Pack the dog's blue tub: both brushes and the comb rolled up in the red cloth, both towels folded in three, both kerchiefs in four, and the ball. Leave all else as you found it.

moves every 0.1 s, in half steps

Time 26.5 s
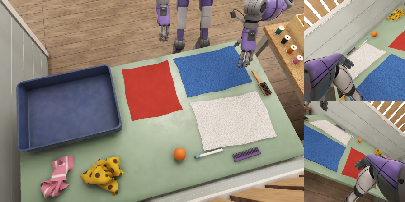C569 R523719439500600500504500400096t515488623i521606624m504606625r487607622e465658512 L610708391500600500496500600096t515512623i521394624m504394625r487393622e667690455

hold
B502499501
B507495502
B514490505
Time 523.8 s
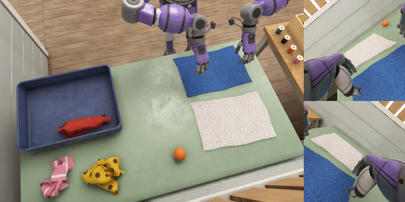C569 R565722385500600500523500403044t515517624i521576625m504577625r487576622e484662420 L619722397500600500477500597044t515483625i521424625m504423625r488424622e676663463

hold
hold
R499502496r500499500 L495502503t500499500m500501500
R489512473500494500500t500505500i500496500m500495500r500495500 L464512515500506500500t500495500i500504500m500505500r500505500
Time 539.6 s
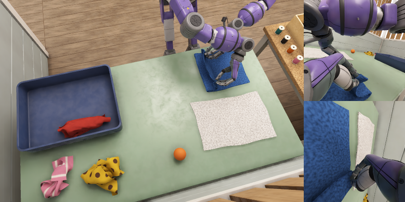C569 R596747377421559481541528413005t515538623i522556625m504561625r487561623e553690420 L586747421421559482498528596010t515464623i521440626m504438625r486440623e681708497

R512498499500500500500i499520500m500514500r501511499e513508508 L510496508t500515501r501491499
R512498499t500494500i499512498m500509499e513508508 L512496507t500506500i499496499m500497500r501495499
R514496500i499508498m500505500e517508510 L513498505
R517496500i499504499e519506511 L516498506
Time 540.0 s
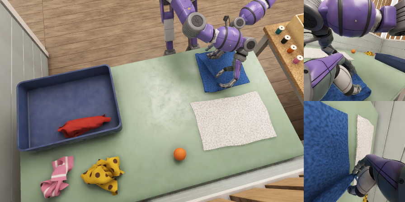C569 R598746377421559482541528413038t515522624i521575624m504575625r487571622e556692422 L588746422421559482498527596034t515478624i521429625m504429625r487430621e682707500

R520496501i499501500m500499500e521502513 L517496508
R518498502i500499501e521500510 L517496508
R518496502i500498501m501497500 L516496506
R516496502i501496501m500497500 L515498504
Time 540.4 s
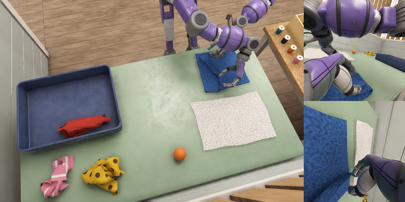C569 R603746377421559482541528413038t515522624i520576625m504575625r487572622e560692425 L592745424421559482498528596034t515478624i521429625m504429625r487429621e684705503

R510498500i501495501m500497501 L509498503
hold
Rm500498500
R500500500
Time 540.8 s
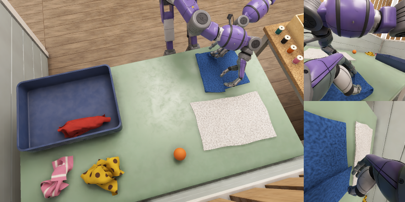C569 R604745377421559482541528413034t515522624i521571626m504571625r487572622e561691425 L593745424421559482498528596034t515478624i521429625m504429625r487429621e684704504

hold
hold
R499490498504500488500 L508500509501500497500
R495478496506500474500 L520500518
R488472493508500468500 L522500521501500494500
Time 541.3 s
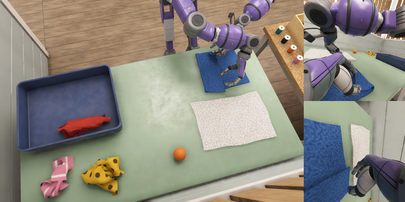C569 R604743377427566483544525414034t515522624i521571626m504571625r487572622e556690422 L595745426422560482499527596034t515478624i521429625m504429625r487429621e685702506

R487474495508502468500 L519500521502500492500
R485474496509502470500 L518498517502500492500
R482474495509500470500 L519498514502500492500
R477474494508500468500 L519498511503500491500
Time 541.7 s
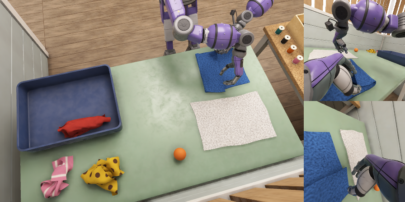C569 R601737376448584488550518415034t515522624i521571626m504571625r487572622e541690416 L600745430426565483500526597034t515478624i521429625m504429625r487429621e688697509

R471474493508500468500 L517498510503500491500
R464476493509500470500 L516496509504500488500e512464492
R457476493509500470500e415502492 L516494509504500485500e512458489
R449474493507502471500e410500498 L514490507503500483500
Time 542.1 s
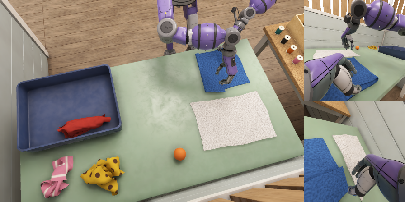C569 R593732375469595493553511416034t515522624i521571626m504571625r488572622e524691414 L604744432433573484502523597034t515478624i521429625m504429625r487429621e690689508

R445474494506502469500 L514492507505502482500
R442476493508500468500 L514492507505502482500
R441478492509500470500 L512492507505500482500
R462486494506500484500 L507494503504500488500
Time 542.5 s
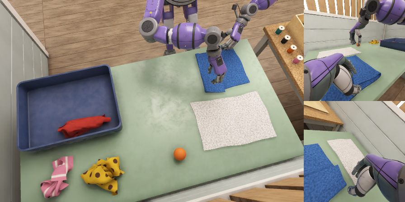C569 R581727373491600497554503416034t515522624i521571626m504571625r487572622e503693416 L607743434443581487506520598034t515478624i521429625m504429625r487429621e691683507

L503498501
R502500499500500500500
hold
R497500507 L502498496501500497500
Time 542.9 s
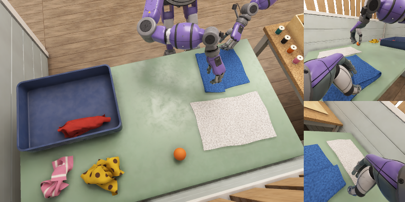C569 R581727373491600498555503416034t515522624i521571626m504571625r488572622e501693417 L608743434444582487506519598034t515478624i521429625m504429625r487429621e692682507

R490502536502502496500 L524486482503500486500
R483506567503502493500 L547472463505500472500
R478508585502502492500e451514521 L561468454506500467500
R478510585502502492500e456512520 L558472451509502467500
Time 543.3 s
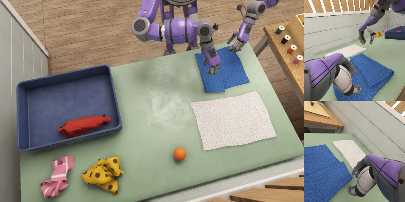C569 R578728388497600498553500415034t515522624i521571626m504571625r488572622e494695420 L618738426461592491509514599034t515478624i521429625m504429625r487429621e692675504

R477514588503504493500e461516524 L559474441508500466500e497460456
R482518587504504495500e471520522 L555482431508500466500e491462441
R499520585502504496500e496524512 L546494418509498470500e486472425
R522524582502504499500e530532501 L537506412508496476500e478482418
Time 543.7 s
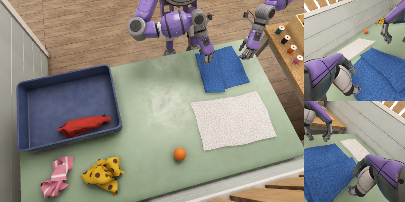C569 R576732407501600499551499414034t515522624i521571626m504571625r487572622e489700424 L630735410483599497511505599034t515478624i521429625m504429625r487429621e690668492

R549522573501506502500e567534491 L529512418504496481500e476488425
R566522566501506502500e590536487 L524518426503498483500e474492433
R579522563501504502500e603536491 L521522431503498486500e473498439
R580522554501504502500e604532497 L517522440501498487500e475504449
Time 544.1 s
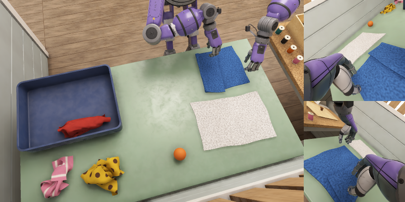C569 R591737421500600500547500412034t515522624i521571626m504571625r488572622e506708422 L636739394495600500510501600034t515478624i521429625m504429625r487429621e685666476

R584522549e602528504 L515522451500498490500e478506460
R582524543500502500500e597524512 L512524461500498493500e480508467
R582526536e588518516 L506524474e486510476
R581528527e577514518 L504526488
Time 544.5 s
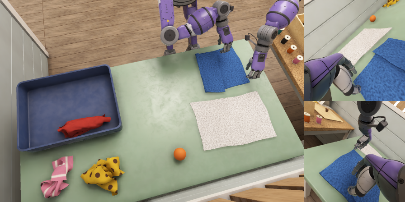C569 R610742429499600500546500411034t515522624i521571626m504571625r488572622e528713424 L638745387499600500509500600034t515478624i521429625m504429625r487429621e680667469

R577530521e568510519 L502526496
R569532516e558510521 L502524499
R563538515e552510523 L500528500
R552540513e540510524 L500530500
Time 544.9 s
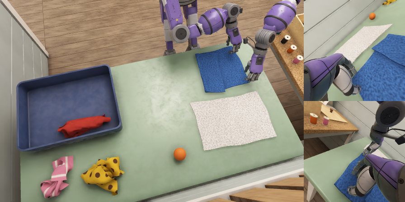C569 R624750433499600500546500411034t515522624i521571626m504571625r488572622e542715429 L638750386499600500509500600034t515478624i521429625m504429625r487429621e679670467

R532536508e521510517 L498528501
R511528502e504508509 L500524500
R500522500 L500522500
R497518499 L500520500
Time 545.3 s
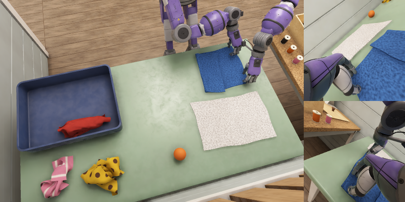C569 R627756434500600500546500411034t515522624i521571626m504571625r488572622e544717432 L638756386499600500509500600034t515478624i521429625m504429625r487429621e679674467

R500512500 L500512500
L501508502502500499500t500499500
hold
Rt501501501m500501501 Li501500500
Li501500501
Lt500498500m500499500
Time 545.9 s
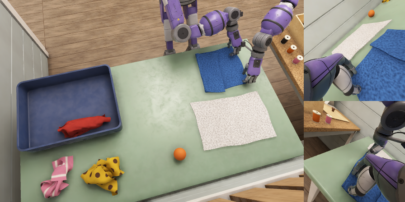C569 R627756434500600500546500411033t514522625i521571626m504571625r488572622e544717432 L638756386500600500509500600034t515478624i521429625m504430625r487429621e678674466

Rt501503500i500497500m500498500r500497500 Lt500497500i500501500m500502500r500502500
R499508498t501507500i500494500m500495500r500495500 L499508503t500495500i500505500m500504500r500505500
R499508496m500495500r500495500 Lt500495500
R499508496t500507500i500493500m500495500r500495500 L499508506t500495500i500505500m500504500r500505500
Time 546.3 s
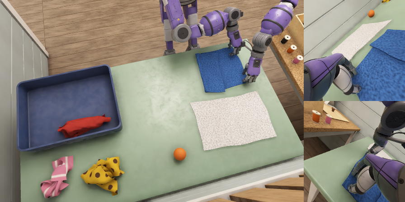C569 R627756433500600500546500411025t515527625i521568626m504567626r488567622e544717432 L638756386500600500509500600028t515476625i521433626m504433625r487433621e678674466

R499508496t500506500i500493500m500494500r500495500 L500508507t500494500i500506500m500504501r500505500
R499508496t500506499i500492499r500495500 Lt501494500i500506500m500504501r500505500
R498508497t500507499i500491499m500494499r500495500 L501508504t501494500i500506500m500505500r500505500
R498508497t500506499i500492499m500494499r500495500 L500508507t501493500i500506500m500505500r500505500
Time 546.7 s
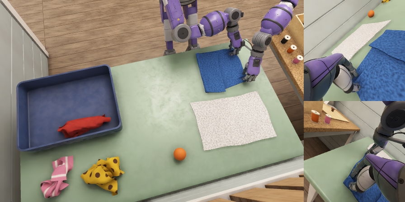C569 R628756432500600499546499411013t515534624i521562626m504562625r488560622e544717431 L638756387500600500509500600019t514473625i521439626m504439625r487440621e679674467

R498508497i500497499m500494500r500495500 Lt501492499i500506500m500505500r500505500
R498508497t500504500m500495500r500495500 L502508506t501491499i500507499m500505500r500505500
R498508497m500494499r500495500 L501508504t501496499i500507499m500505500r500505500
R499508496t500504500m500494499r500495500 L499508506i500506499m500505500r500505500
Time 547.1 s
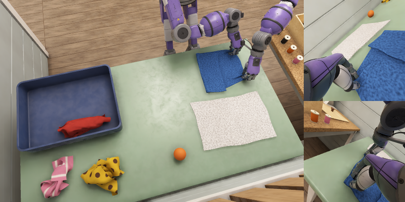C569 R628756431500600500546499411007t515537625i521560625m504557626r487554622e544717431 L637756388500600500509500600008t514469625i521447625m504445625r487446622e679674467

R499508496t500505500m500494500r500494500 L499508506i500505500m500505500r500505500
R499508496t500506500m500500499r500494500 L501508504i500505499m500505500r500505500
R498508494t501508497i500497499m500497498r500500499 L501508504m500505500r500505500
Rt502521492i499489497m501493497r500501500 L501508504i500503499m500505500
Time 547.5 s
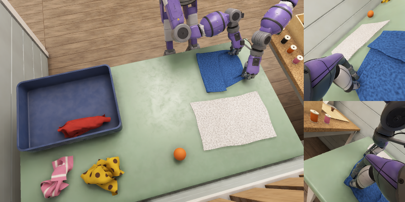C569 R628756431500600500546500411003t515539625i521559625m504556625r487549621e544716431 L637756389500600500509500600004t515469625i521451625m504450626r487452622e679674468

R498508497500502500500t504530486i499483494m501489496 Lt501486496i499506498m500502498
Rt503530485i499484494m501489496 Lt503474491i498513495m501505496
Lt504465485i498518491m501508495
hold
Rm501490495
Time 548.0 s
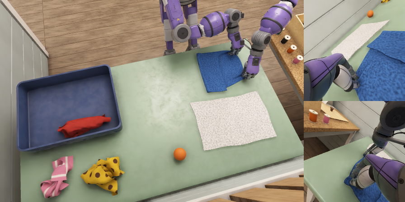C569 R628756431500600500545499411000t516541624i521556625m504554625r487550622e544717431 L637756389500600500509500600001t515467624i520451625m505451625r487453622e679674468

hold
Li498519491
Lm500509496
Lt504467486
Lt504466485
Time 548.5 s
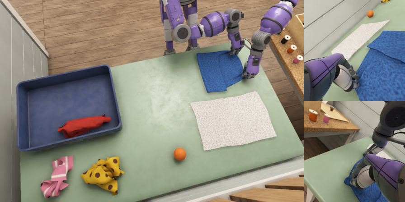C569 R628756431500600500545499411000t516541624i522556625m504554625r487550622e544717431 L637756389500600500509500600000t515467624i522452625m503452625r487453622e679674468

Lt504465485i497519490m502509495
R499506498 L501506502
R494498499502500499500 L498496501501500497500
R492488498502500496500 L494488499501500494500i497520490
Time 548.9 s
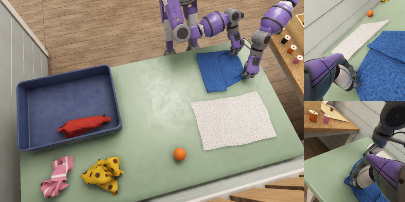C569 R627755431501600500545500411000t516541624i522557625m504554625r487550622e544717431 L637755389501600500509500600000t515466625i521451625m508451625r487453622e679674468

R491480497501500494500 L492480498501500494500
R491474497501500494500 L492476498501500494500
R492476498501500494500 L492476498501500494500
R492478498501500494500e488492489 L491476497501500494500
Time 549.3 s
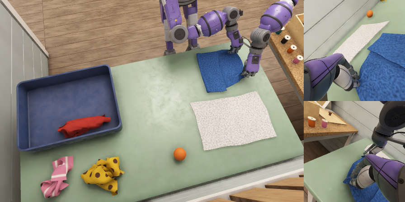C569 R626750430506600501545498411000t516541624i522557625m504554625r487550622e540716430 L635750389506600501509499600000t515466625i522450625m508451625r487453622e679672467

R493478497502500496500 L492476498501500494500
R493478497502500496500 L493478497502500496500
R494486499 L494488499502500496500
Le497490495
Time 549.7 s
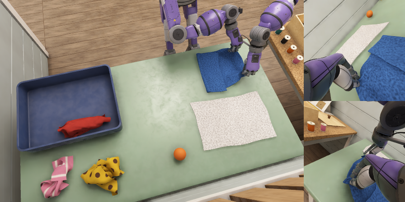C569 R624746430508600502545498411000t516541624i522557625m504554625r487550622e539715428 L634747388509600502508497600000t515466625i522450625m508451625r487453622e678669465

L500500500
hold
hold
R486490497502500489500 L485490496503500491500
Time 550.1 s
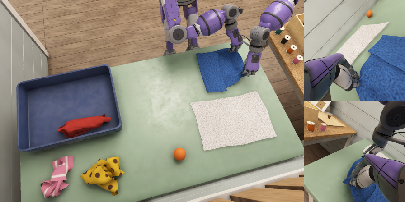C569 R624746430509600502545498411000t516541624i522557625m504554625r487550622e539715428 L634746388510599502508497600000t515466625i522450625m508451625r487453622e678668465

R471478496505500479500 L472478490505500479500
R461476492506500477500 L463474489505500475500
R461480492505500475500 L462478490506500477500
R462484494505500475500e422508502 L462482490506500477500
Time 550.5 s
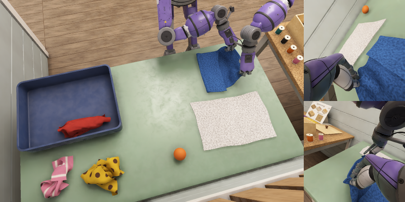C569 R617741429527596506544493411000t516541624i522557625m504554625r487550622e525717428 L627741386527596506507491599000t515466625i522451625m508451625r487453622e670665456

R461484492508500476500e420504503 L459484489505500475500
R460486491506500477500e420504510 L457488490506500477500
R459490489506500477500e419502516 L454488490506500477500
R460492491506500477500 L456490489506500477500
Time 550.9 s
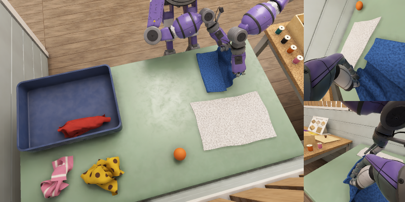C569 R609738427544589510543489410000t516542624i522557625m504554625r487550622e507718430 L618738384543590510505486599000t515466625i522451625m508451625r487453622e657662446

R460496491506500477500 L456496489506500477500e427490460
R460502491506500477500 L456502489505500475500
R462508490506500477500 L457506490505500475500
R463514491508500476500 L458514492508500476500
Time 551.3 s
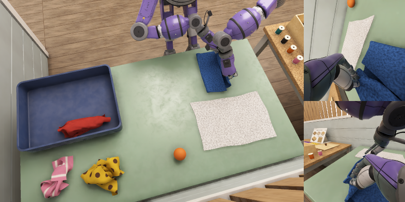C569 R601738425559580514541486410000t516542624i522557625m504554625r487550622e490718436 L609738382559580514502481598000t515466625i522451625m508451625r487453622e641661438

R463518491505500475500i498484493 L459518489508502476500e427528477
R463522491505500475500 L459522489506502477500e429548480
R464524490506500477500 L460524491504500478500e433554487
R466528492506500477500 L464528493504500478500e435556493
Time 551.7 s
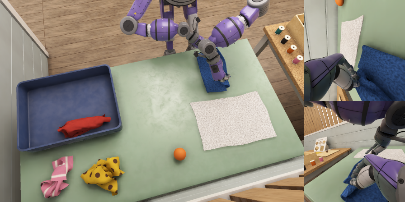C569 R594743423572567517538482409000t516542624i520557625m504553625r487550622e476717446 L601743380572568517498477597000t515466625i522451625m508451625r487453622e625670434

R471530493504500481500 L468528492504502481500e437552497
R481520496502500489500 L481520496501502487500e458534499
L494506499499500496500
hold
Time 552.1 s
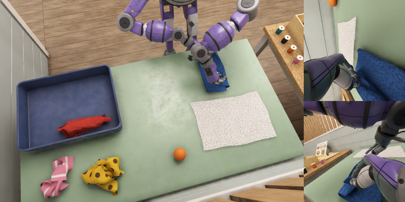C569 R590746423577562518537481409000t516542624i520557625m504553625r487550622e471717452 L598746379577562518497476597000t515466625i522451625m508451625r487453622e616677434

hold
hold
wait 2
R496500501 L496500498
R491498501t502519491i501490496m500496498r500505500 L491498497t502475490i498511495m497505497r500494501e497510502
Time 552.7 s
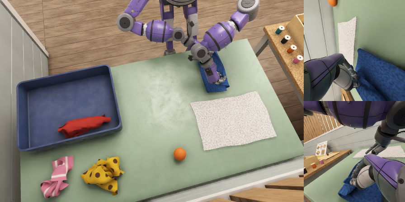C569 R590746423576562518537481409000t516542624i520557625m504553625r487550622e471716452 L598746379577562518497476597000t515466625i522451625m508451625r487453622e616678434

R488498501t500499498i501503499m500508500r500512500 L489498498t501494497i499493500m496491500r499483501e493514500
R490498500t499482500i501513500m500515500r500516500 L491498497t500510499i500481501m497479500r500479501e494514502
R487498499t499479501i500515501m500517501r500516500 L489498495t500514500i501478500r500481500e491512501
R486498500t499482502m500512501 L488500496t500515501i500482499m499484500r501491499e489512502
